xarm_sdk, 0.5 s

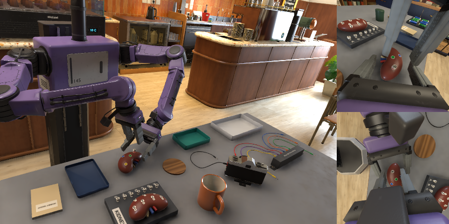R 528 -52 92, 9 27 -96, 98 17 14, 40. L 537 -57 36, 22 -89 -40, -97 -24 0, 86. Camera 1065 -541 576, -56 70 -45, 73 67 13
right.set_servo_cartesian([528.1, -51.7, 91.9, 171.6, -14.5, 101.9])
right.set_gripper_position(362)
left.set_servo_cartesian([537.3, -57.0, 36.0, 179.5, -66.2, -75.6])
left.set_gripper_position(778)

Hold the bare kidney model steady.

right.set_servo_cartesian([528.1, -51.7, 92.0, 171.6, -14.5, 101.9])
left.set_servo_cartesian([539.2, -66.8, 21.7, 179.8, -66.3, -75.7])
